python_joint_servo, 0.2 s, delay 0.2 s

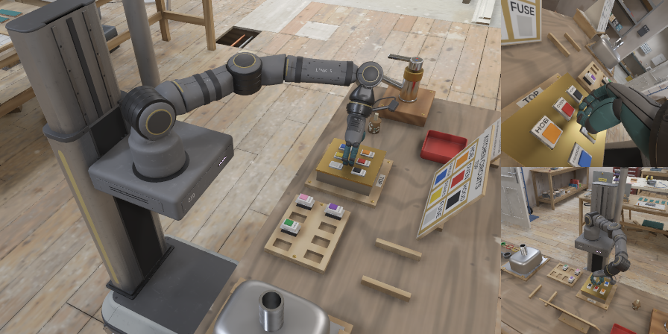R joints -63 84 -80 46 42 98 107, 503 235 64, 2 -2 -100, -1 -100 2, 4, tips 14 38 98, 17 57 103, 3 54 103. Torso joints 473. Base. Camera 671 -627 787, -36 66 -66, 89 45 -4
arm.servo_j([-1.108, 1.461, -1.391, 0.810, 0.731, 1.718, 1.871])
arm.gripper.move(0.004)
arm.move_thumb(0.014, 0.038, 0.098)
arm.move_index(0.017, 0.057, 0.103)
arm.move_middle(0.003, 0.054, 0.103)
torso.move(0.473)
base.move(0.000, 0.000, 0.000)

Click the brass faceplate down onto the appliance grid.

arm.servo_j([-1.097, 1.477, -1.374, 0.789, 0.751, 1.712, 1.880])
arm.gripper.move(0.035)
arm.move_thumb(0.013, 0.016, 0.104)
arm.move_index(0.018, 0.065, 0.106)
arm.move_middle(0.003, 0.064, 0.106)
torso.move(0.472)
base.move(0.000, 0.000, 0.001)
